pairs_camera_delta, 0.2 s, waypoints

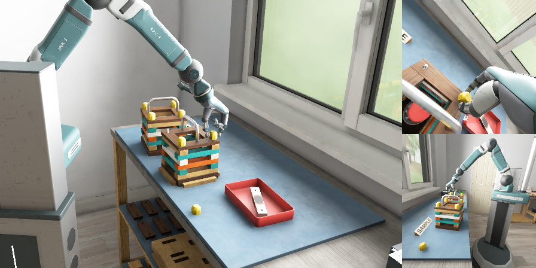R 42 -2 1411, -11 95 28, 90 -3 44, 15, tips 15 25 124, 16 66 125, 6 43 72. Base. Camera 714, 3 -92 -38

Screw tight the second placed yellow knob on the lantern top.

position x=+0 y=-1 z=+1 rotation rx=-10.1 ry=-17.4 rz=-15.0 grip=-15 thumb thumb_x=+1 thumb_y=+12 thumb_z=-2 index index_x=+0 index_y=-7 index_z=-1 middle middle_x=+0 middle_y=+1 middle_z=+0 | base forward=+0 left=+0 turn_left=+0.0
